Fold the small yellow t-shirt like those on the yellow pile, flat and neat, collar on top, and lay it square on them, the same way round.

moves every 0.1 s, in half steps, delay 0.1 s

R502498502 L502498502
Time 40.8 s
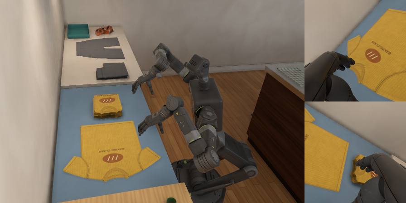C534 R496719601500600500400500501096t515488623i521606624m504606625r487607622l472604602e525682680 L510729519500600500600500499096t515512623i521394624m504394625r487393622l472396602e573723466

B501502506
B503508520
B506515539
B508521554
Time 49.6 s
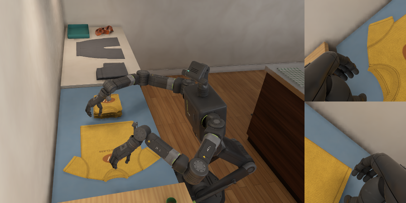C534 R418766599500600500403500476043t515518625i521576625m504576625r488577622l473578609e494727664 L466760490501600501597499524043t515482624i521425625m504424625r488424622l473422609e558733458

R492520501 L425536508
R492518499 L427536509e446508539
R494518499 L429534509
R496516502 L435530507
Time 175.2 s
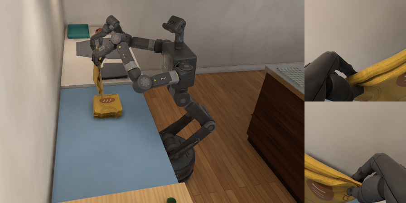C534 R412684675495597478403490477003t515534626i521552626m506553627r487548622l472549609e456692748 L422687632485597518597510523003t515466625i521448626m509448626r487453622l473451610e494697589

hold
hold
hold
hold
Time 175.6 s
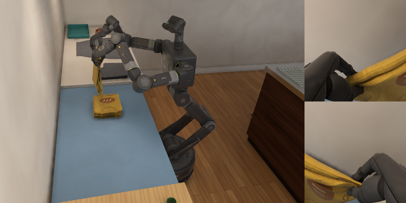C534 R412684675495597478403490477003t515534626i521552626m506553627r487548622l472549609e456692748 L422687632485597518597510523003t515466625i521448626m509448626r487453622l473451610e494697589

hold
hold
hold
hold
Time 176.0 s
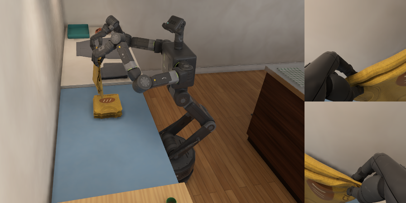C534 R412684675495597478403490477003t515534626i521552626m506553627r487548622l472549609e456692748 L422687632485597518597510523003t515466625i521448626m509448626r487453622l473451610e494697589

hold
hold
R498498500500500502500 L498498498
R494498497 L492498497500500502500
R486498497500500504500 L486498497500500504500
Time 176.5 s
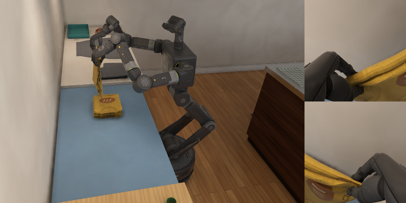C534 R411684675494597478403489477003t515534626i521552626m506553627r487548622l472549609e456692748 L421687632485597518597511523003t515466625i521448626m509448626r487453622l473451610e494697590

R482498494497500506500 L482498496497500506500
R479498494497500508500 L479498494497500508500
R477500494497500508500 L477498492497500510500
R473500493497500510500 L473500491499500510500
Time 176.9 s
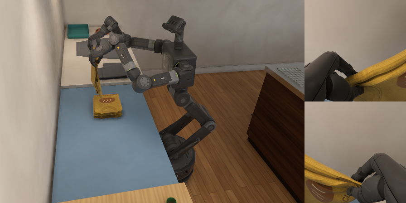C534 R406684673490597476404485477003t515534626i521552626m506553627r487548622l472549609e456692747 L417687631480597516596516523003t515466625i521448626m509448626r487453622l473451610e494697590

R469500491497500510500 L469500489499500510500
R465502490497500512500 L465500490499500510500
R465502490497500510500 L465498490497500510500
R467504493497500510500 L467500491497500510500
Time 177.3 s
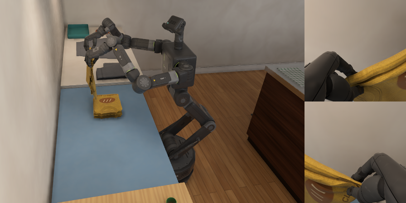C534 R399685671484595474405478477003t515534626i521552626m506553627r487548622l472549609e456694746 L409688628474595515595522523003t516466625i521448626m509448626r487453622l473451610e494698591

R469504493499500510500 L469500491497500508500
R471506493499500508500 L471502491497500508500
R471508491497500506500 L471506493499500508500
R471518493497500506500 L471516493499500508500
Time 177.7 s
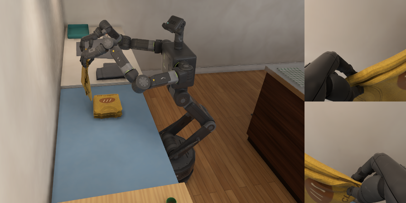C534 R391687669479594473407472477003t515534626i521552626m506553627r487548622l472549609e456695744 L401689626468594514593528522003t516466625i521447626m509448626r487453622l473451610e493699592

R471526493499500506500 L471526493
R478534496499502506500 L478532496500500504500
R488534499 L488536497
R504536502500500500500 L504538500
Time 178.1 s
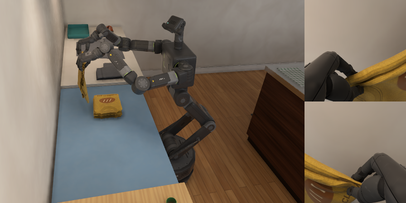C534 R387693668476593473407469478003t515534626i521552626m506553627r487548622l472549609e456699744 L397695626466593513593530522003t516466625i521447626m509448626r487453622l473451610e493703592

R516534504500500498500 L516536504500500498500
R526526505500500496500 L525524507501500494500
R529514507501500494500e501506514 L529512507501500492500
R535504510503500490500 L535504508503500492500
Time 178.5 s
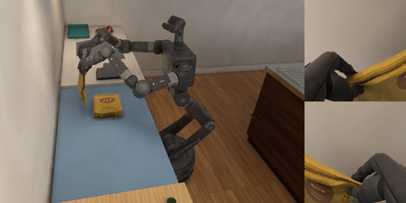C534 R391699669478594473407472478003t515534626i521552626m506553627r487548622l472549609e456703747 L401700626469594514593528522003t516466625i521447626m509448626r487453622l473451610e494707591

R539502512503500490500 L541502508503500490500e507498487
R545500511503500488500 L545500511503500488500
R545500511503500488500 L545500511503500488500
R545502511503500490500 L543502510503500490500
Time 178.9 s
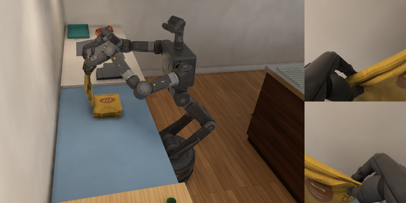C534 R399700671485596475405479478003t515534626i521552626m506553627r487548622l472549609e456702749 L409701628475596516595521523003t515466625i521448626m509448626r487453622l473451610e496707588

R543504510501500490500 L541504510503500490500
R539508510501498492500 L541506510501502492500
R539510510501498492500 L539510510501500492500
R535512510503500494500 L537514508501500492500
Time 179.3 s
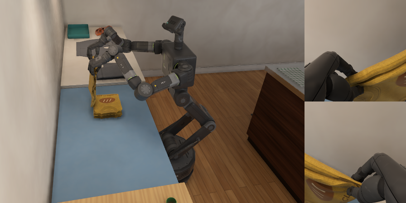C534 R407702673490596476404484477003t515534626i521552626m506553627r487548622l472549609e457704752 L417703630480597517596516523003t515466625i521448626m509448626r487453622l473451610e497709586

R535514508503500494500 L533514507
R529516507503500494500 L529514507502500496500
R527516507 L527514507502500496500
R521512506500500496500 L523512506
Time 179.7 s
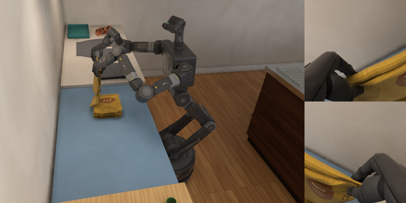C534 R413705674493597477403488477003t515534626i521552626m506553627r487548622l472549609e457707754 L423706632483597518596512523003t515466625i521448626m509448626r487453622l473451610e499712585

R520510504 L519510506500500496500
R516508504 L514508503
R512506503500500498500 L512506503
L508502501500502498500
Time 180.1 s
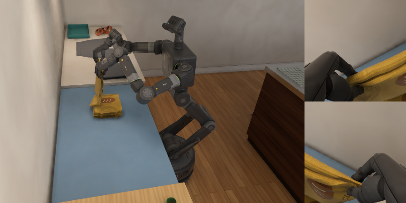C534 R416707675495597477403489477003t515534626i521552626m506553627r487548622l472549609e458708755 L426709632485597518597511523003t515466625i521448626m509448626r487453622l473451610e500713584

R504498500
L502498500
hold
hold
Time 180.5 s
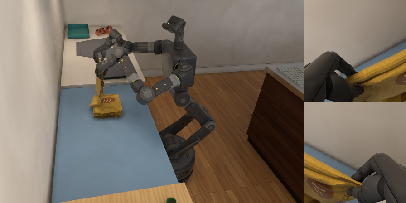C534 R416707675495597477403490477003t515534626i521552626m506553627r487548622l472549609e458708755 L426709632486597518597510522003t515466625i521448626m509448626r487453622l473451610e500713584

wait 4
R506500503 L506500503
R512504503 L510502503
R518508504 L518508504
R522510504500500498500 L522510504500500498500
R527514507e505506513 L527514507
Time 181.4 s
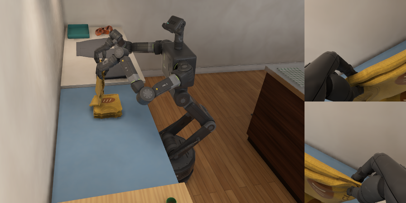C534 R419709676495597477403490477003t515534626i521552626m506553627r487548622l472549609e458710756 L429711633486597518597510522003t515466625i521448626m509448626r487453622l473451610e501715583

R531518509502500496500 L531516507500500496500
R535520510 L535520508
R535520510500500496500 L535520508502500496500
R535520508 L535518508
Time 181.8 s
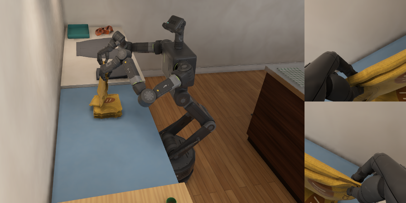C534 R424713677497597478403492477003t515534626i521552626m506553627r487548622l472549609e459712759 L434714634487598518597509522003t515466625i521448626m509448626r487453622l473451610e504718581

R535518510500500496500 L537520510500500496500
R537520510 L537520510500500496500
R537520510502500496500 L537520510500500496500
R537520508 L537518508500500496500
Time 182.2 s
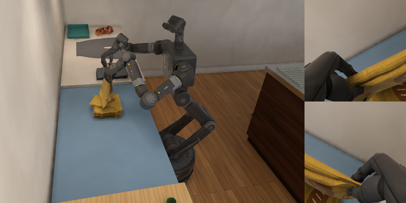C534 R431717679499597478403493477003t515534626i521552626m506553627r487548622l472549609e460715762 L441719636489598519597506523003t515466625i521448626m509448626r487453622l473451610e506721580

R535518508502498496500 L535518508500500496500e513508487
R535518508 L535520508e516498482
R537518510500500496500 L537520510500500496500e519490476
R537520510 L537518510e516494482
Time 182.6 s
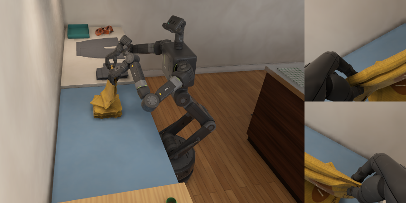C534 R438721680501598479403495476003t515534626i521552626m506553627r487548622l472549609e462718763 L448723637491598519597505523003t515466625i521448626m509448626r487453622l473451610e509722577

R537518510500500496500e506496521 L537516510502500496500e513502487
R537518510e504486524 L537520510e516500486
R535516510500500496500e504488522 L537518510500500496500e516490482
R537518508 L535516508e514492485
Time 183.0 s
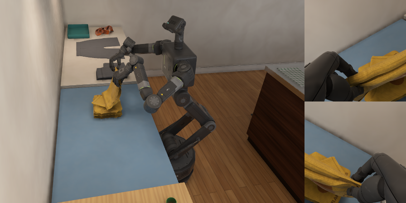C534 R445725682502598479403497477003t515534626i521552626m506553627r487548622l472549609e463717768 L455727639493598520597503523003t515466625i521448626m508448626r487453622l473451610e512721573

R535518508502500496500 L533514507500500496500e511502491
R529514507 L531516507
R523510506500500498500e503494512 L525512507
R520508504e503486514 L520508504500500498500e507500495
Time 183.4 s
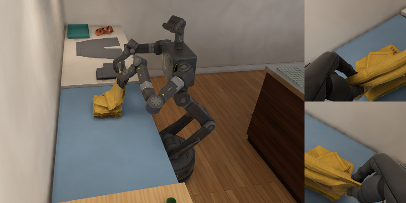C534 R451729683504598480403499477003t515534626i521552626m506553627r487548622l472549609e464718769 L462731641494598520597501523003t515466625i521448626m508448626r487453622l473451610e514722572

R516504504500500498500e501484512 L514504503e505492492
R510500503e499490506 L510500503e503490492
hold
R502498500
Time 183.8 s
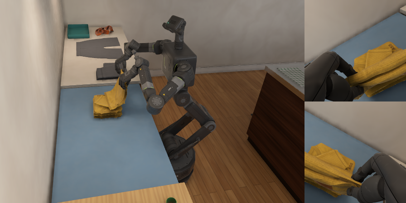C534 R454730684505598480403500477003t515534626i521552626m506553627r487548622l472549609e464716771 L464732641495598520597500523003t515466625i521448626m508448626r487453622l473451610e515721571

hold
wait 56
R506496503 L506498503500500498500
R510496503500500498500 L510496503
R516494504500500496500 L514494503502500496500
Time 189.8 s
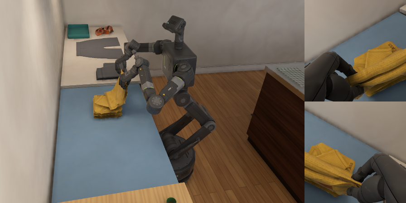C534 R454730684506598480403501477003t515534626i521552626m506553627r487548622l472549609e464715771 L465732641496598520597499523003t515466625i521448626m509448626r487453622l473451610e515720571

R518494504e498484504 L518492504502500496500e501484492
R518492504500500496500e497476508 L518494504503502494500e503476490
R518494506502500496500e497474508 L518494504e503474492
R516494504502500496500 L516494504500500496500e501478494
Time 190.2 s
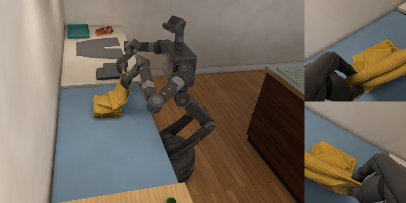C534 R458729685508598481403504477003t515534626i521552626m506553627r487548622l472549609e463712772 L468731642499598521597496523003t515466625i521448626m508448626r487453622l473451610e515717570

R514496503500500496500 L514494503500500496500e501480494
hold
hold
hold
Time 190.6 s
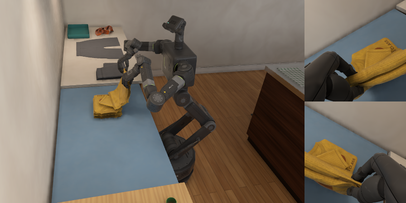C534 R459729685510598481403505477003t515534626i521552626m506553627r487548622l472549609e463711772 L469730642500598521597495523003t515466625i521448626m509448626r487453622l473451610e515714569

L504498500
hold
hold
hold
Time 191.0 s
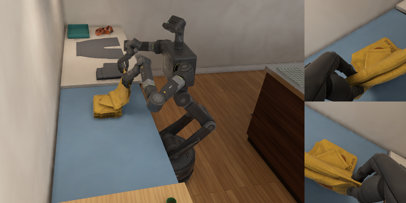C534 R459729685510598481403505477003t515534626i521552626m506553627r487548622l472549609e463711772 L469730642500598521597495523003t515466625i521448626m508448626r487453622l473451610e515715569

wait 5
R498498500 L496500500
R492500499 L492500499
R486502497500500498500 L486502497500500498500
R480502496 L480502496
R475504493500500496500 L474504495500500496500
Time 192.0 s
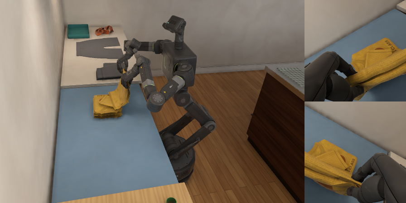C534 R457729685510598481403506477003t515534626i521552626m506553627r487548622l472549609e463712772 L467731642501598521597494523003t515466625i521448626m508448626r487453622l473451610e515715569

R471506493502500496500 L471506493500500496500
R469508493502500496500 L469508493502500496500
R467510493500500496500 L467510491502500496500
R467512493501500494500 L467512493503500494500
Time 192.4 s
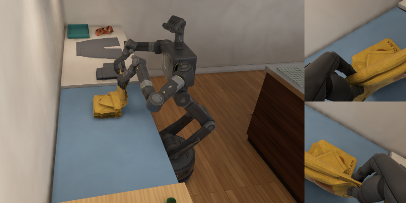C534 R450731683513597482403509477003t515534626i521552626m506553627r487548622l472549609e463712771 L461732640503597522597492523003t515466625i521448626m509448626r487453622l473451610e514716570

R467512493501500494500 L467512493501500494500
R467512491501500494500 L467512493501500494500
R467514493501500494500 L469514491501498494500
R469516493503500494500 L469516493503500492500
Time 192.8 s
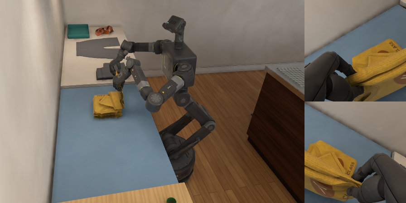C534 R443734681517597482404513477003t515534626i521552626m506553627r487548622l472549609e463714769 L454735639508597523597487523003t515466625i521448626m509448626r487453622l473451610e513717572

R469518493503500494500 L471518493503500492500
R471520493503500492500 L471518493503500492500
R471522493501500492500 L471520493501500492500
R471522493501500492500 L471520493503500492500
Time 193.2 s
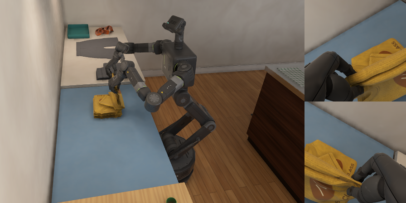C534 R437738680522596484404519477003t515534626i521552626m506553627r487548622l472549609e462715767 L447739637513596524596481522003t515466625i521448626m509448626r487453622l473451610e511718574

R471524493501500490500 L473522493503500492500
R473524493503500490500 L475524493503500490500
R475526493503500490500 L475524493501500490500
R472526495503500490500 L475526493503498490500
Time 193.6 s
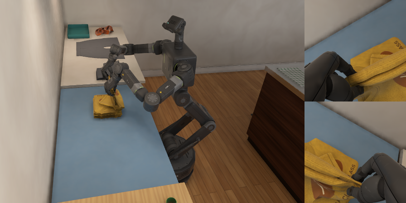C534 R431743679529595485406525477003t515534626i521552626m506553627r487548622l472549609e461717763 L442744636519595526594475522003t515466625i521448626m509448626r487453622l473451610e509719576

R474526495503500490500 L475524493503498490500
R475524493503500490500 L476524496503500490500
R479524494501500490500 L478522496501500490500
R482520496501500492500 L484520496501500490500
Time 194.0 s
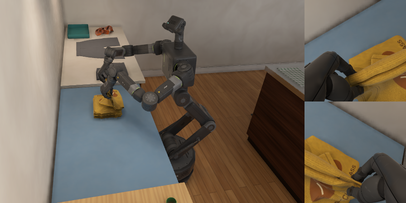C534 R426748677536593487408532478003t515534626i521552626m506553627r487548622l472549609e461718759 L437749635526593528592468522003t515466625i521448626m509448626r487453622l473451610e506720580

R486516499501502494500 L488516497503500492500
R490512499502502496500 L490510497
R494508497502500496500 L494506497500500496500
R498504498 L498502500
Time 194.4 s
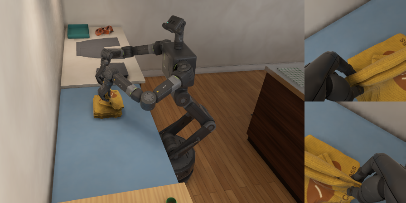C534 R423752677540591488409537479003t515534626i521552626m506553627r487548622l472549609e460719757 L434753634530591529591463521003t515466625i521448626m509448626r487453622l473451610e504721581

hold
hold
hold
hold
hold
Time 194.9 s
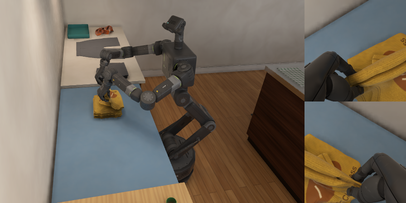C534 R423752677540591488410537479003t515534626i521552626m506553627r487548622l472549609e460719757 L434753634531591528590463521003t515466625i521448626m509448626r487453622l473451610e504721582

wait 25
R498500500500500498500 L498500500500500498500
R494504499500500496500 L494504497
R488510499501500494500 L488510497503500494500
R484514496501500494500 L486514497503500494500
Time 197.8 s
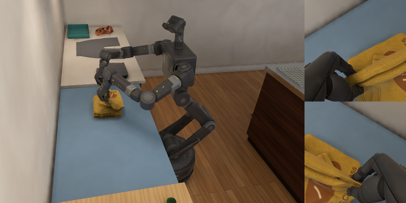C534 R421754676542590488411539479003t515534626i521552626m506553627r487548622l472549609e460719756 L432754634532590529590461521003t515466625i521448626m509448626r487453622l473451610e503721583

R481518494503500492500 L482516498503500492500
R481520494503500492500e494494477 L482518496503500492500
R480520496503500492500 L480520496503500490500e482494520
R480522496501500492500 L482520496501500492500
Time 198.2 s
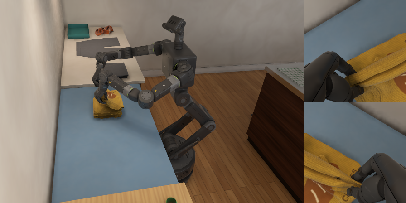C534 R417758675547588490413545479003t515534626i521552626m506553627r487548622l472549609e459718751 L429759633538587531587455520003t515466625i521448626m509448626r487453622l473451610e501721586

R482520496501500492500 L482518496501500492500
R484524496501500492500 L484520496501500492500
R482522496503500492500 L484522494503500492500
R482524496503500492500 L484522496503500492500
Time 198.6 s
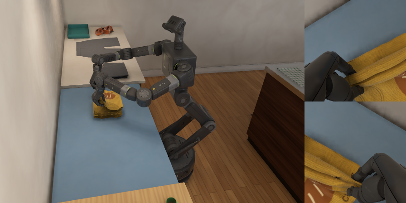C534 R414763675552585491416550480003t515534626i521552626m506553627r487548622l472549609e459719746 L425763632543585531584450520003t515466625i521448626m509448626r487453622l473451610e498720591

R482524496503500492500 L484524494503500492500
R484524496503500492500 L484522496501500492500
R486522497503500492500 L486522497501500492500
R488520497501500494500 L490520499501500492500
